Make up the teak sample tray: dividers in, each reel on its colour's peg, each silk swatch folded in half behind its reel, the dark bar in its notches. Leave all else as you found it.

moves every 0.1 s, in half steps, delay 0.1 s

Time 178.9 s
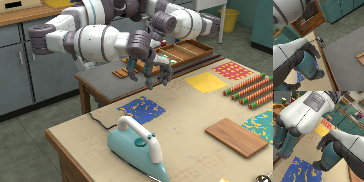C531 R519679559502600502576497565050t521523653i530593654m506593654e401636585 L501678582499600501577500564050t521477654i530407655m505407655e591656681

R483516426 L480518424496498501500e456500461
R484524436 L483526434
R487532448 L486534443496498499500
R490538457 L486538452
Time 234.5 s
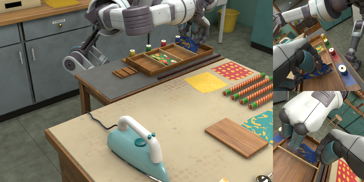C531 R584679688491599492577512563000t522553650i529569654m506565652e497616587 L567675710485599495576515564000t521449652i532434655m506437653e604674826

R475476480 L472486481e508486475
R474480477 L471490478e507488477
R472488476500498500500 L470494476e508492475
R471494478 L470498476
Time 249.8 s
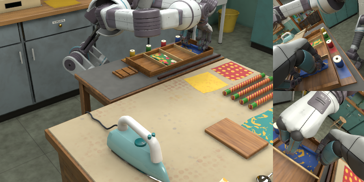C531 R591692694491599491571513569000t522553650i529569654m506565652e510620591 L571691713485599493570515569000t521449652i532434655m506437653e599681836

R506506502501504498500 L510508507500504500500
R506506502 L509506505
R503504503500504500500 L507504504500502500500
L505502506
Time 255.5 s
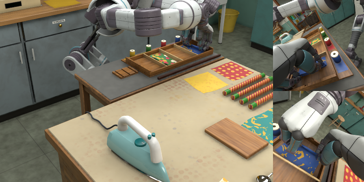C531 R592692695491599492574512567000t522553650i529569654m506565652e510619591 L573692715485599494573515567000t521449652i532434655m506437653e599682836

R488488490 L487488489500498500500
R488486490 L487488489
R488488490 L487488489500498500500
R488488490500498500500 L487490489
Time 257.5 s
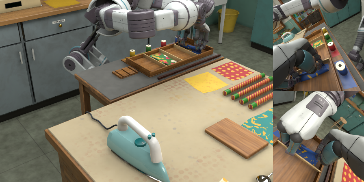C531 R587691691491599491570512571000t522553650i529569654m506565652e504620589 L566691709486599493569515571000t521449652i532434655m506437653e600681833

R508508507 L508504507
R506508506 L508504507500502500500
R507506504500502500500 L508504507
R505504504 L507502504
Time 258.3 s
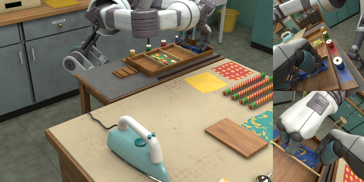C531 R589693692491599491570512570000t522553650i529569654m506565652e507620590 L569692711486599493569515571000t521449652i532434655m506437653e599682835

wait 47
R500498500
R498496499 L498496499
R495492496 L497492497500502500500
R492490493500502500500 L495490496
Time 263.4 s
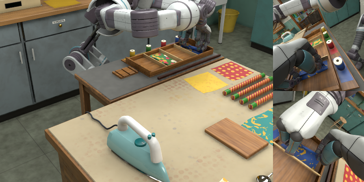C531 R589692692491599491570512570000t522553650i529569654m506565652e506620589 L568691711486599493570515570000t521449652i532434655m506437653e599681835

R490486491 L494488494500502500500
R490484491500502500500 L492486493500502500500
R492484493500502500500e487504494 L492486493
R492484493500504500500e487504494 L493486496500502500500
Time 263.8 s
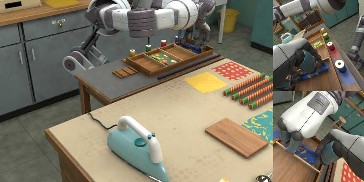C531 R587689691491599491571512569000t522553650i529569654m506565652e503620588 L567688710486599493571515569000t521449652i532434655m506437653e601680832

R490486491e485498495 L493486496
R490484491e484490497 L493484496500504500500
R490484493499502502500e487494496 L493486496
R490482493500504500500 L495484496500504500500
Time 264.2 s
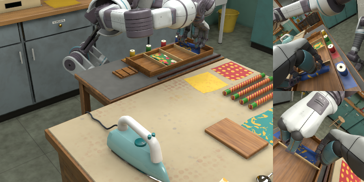C531 R585686689491599492573512568000t522553650i529569654m506565652e500619587 L565685709486599494572515568000t521449652i532434655m506437653e602679830

R490484493500504500500 L495486496
R490484493500504500500 L493486496499504502500
R492486493 L495488496
R494488494500502500500 L497488497500504500500
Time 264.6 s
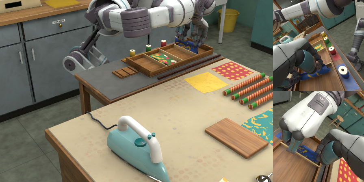C531 R583683687491599492574512566000t522553650i529569654m506565652e497618586 L564682708485599494573515566000t521449652i532434655m506437653e603678828

R497490495 L497492497
R499494497499502502500 L497494497
R499498497
hold
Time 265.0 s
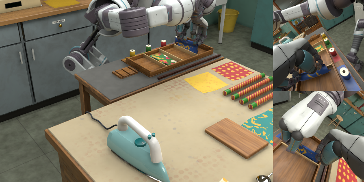C531 R582681687490599492575513565000t522553650i529569654m506565652e496618586 L564681707485599494574515565000t521449652i532434655m506437653e603677826

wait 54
L500502500
R500502500 L500504500
R502506501 L501506503e498496506
R502508501 L501508503
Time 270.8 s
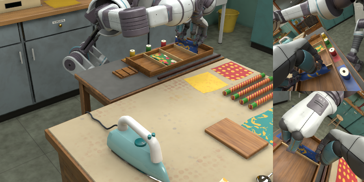C531 R582681687490599492575513565000t522553650i529569654m506565652e496618586 L564682708485599494574515565000t521449652i532434655m506437653e603677827

R502510501 L502510501
R500510500 L500514500
R502512501501500498500 L502514501
R501512503 L501514503
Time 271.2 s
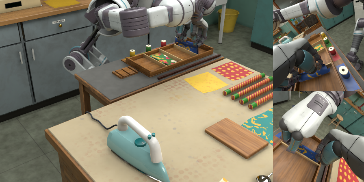C531 R582683687490599492575513565000t522553650i529569654m506565652e496618586 L564684708485599494574515565000t521449652i532434655m506437653e602678828

R501512503 L501512503
R503510503 L500512500
R503510503500498500500e508512500 L502512501500498500500
R503510503 L502512501
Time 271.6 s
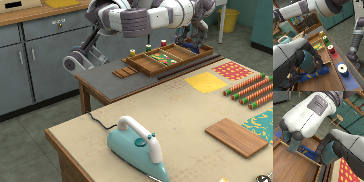C531 R583686687491599492575512565000t522553650i529569654m506565652e498619586 L564687708485599494574515565000t521449652i532434655m506437653e602680829

L502508501
R502502501 L500504500
hold
hold
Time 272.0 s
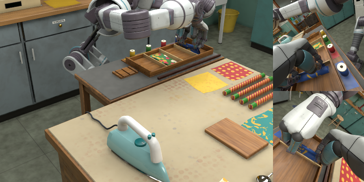C531 R583687688491599492575512566000t522553650i529569654m506565652e498620586 L565688708485599494574515566000t521449652i532434655m506437653e601681829

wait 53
R500502500
R502504501 L501502503
R503504503 L503504503
R505506504 L505506504
R507508504 L507506504
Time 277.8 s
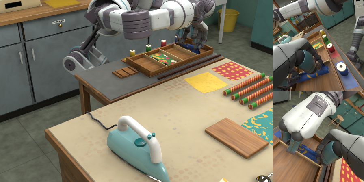C531 R584688688491599492574512566000t522553650i529569654m506565652e499620587 L565689708485599494574515566000t521449652i532434655m506437653e601681830

R507510504 L508506507
R508508507 L508506507
R508508507 L506506506
R508508507 L506506506
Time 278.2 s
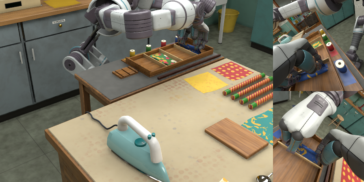C531 R585689689491599492575512566000t522553650i529569654m506565652e501620587 L567690710485599494574515566000t521449652i532434655m506437653e601682831

R506508506 L508506507
R508508507 L509506505
R508506507 L509504505
R508506507 L508504507
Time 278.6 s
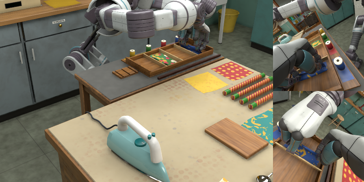C531 R587691690491599492575512566000t522553650i529569654m506565652e504620588 L568691711485599494574515566000t521449652i532434655m506437653e600682833

R508506507 L508504507
R508506507 L508504507
R509506505 L508502507
L505502504
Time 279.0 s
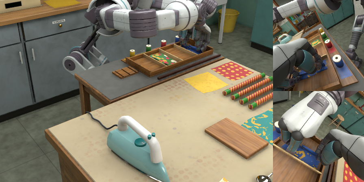C531 R589692692491599492574512566000t522553650i529569654m506565652e506620589 L570692712485599494574515566000t521449652i532434655m506437653e599682834

R504502501 L503502503
hold
hold
hold
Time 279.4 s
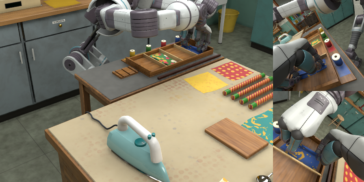C531 R589693692491599492574512566000t522553650i529569654m506565652e507620590 L571692713485599494574515566000t521449652i532434655m506437653e599683835

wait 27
Rt501511496i500489496m500499499 Lt503485494i497512495m500503498
Rt500501500i500497499m500504501 Lt502496498i498502498m500496500
Rt500491503i500504501m500509502 Lt501507501i499493500m500489501
Rt499488503i500506501m500510502 Lt501511502i500491500m500489502
Rt500488502i500506501 Lt502512502i500491500m500491501
Rt500494500 Lt500506501i500495500m500497500
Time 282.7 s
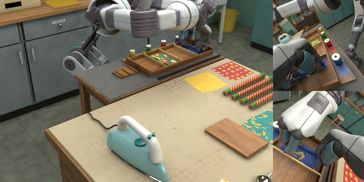C531 R589693692491599492574512566010t521544653i530574655m506574654e506620590 L571692713485599494574515566009t521456653i530427655m506426655e599683835

Rt500499500i500501500 Li500499500
Lt500499500
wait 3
R501500503 L504500501e501492503
R503500503500502500500 L507498504
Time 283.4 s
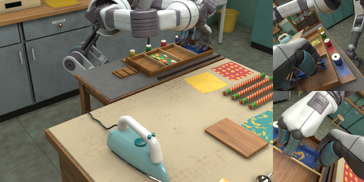C531 R589693692491599492574512566014t521541653i530576655m506576654e507620590 L571692713485599494574515566014t522459653i530425654m506425654e599682835

R507498504 L510498507500502500500
R508496507500502500500 L510498509500504500500
R508496507500504500500 L512496510500504500500
R508496507 L513494511500504500500
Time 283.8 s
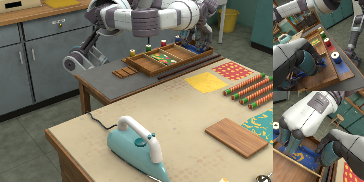C531 R591692693491599492575512564014t521541653i530576655m506576654e508619591 L573692715485599494575515565014t522459653i530425654m506425654e599681836

R508496507500504500500 L514494509
R508492507 L512492508500502500500
R509488505500502500500 L510488507500502500500
R508482502500502500500 L509482505500504500500
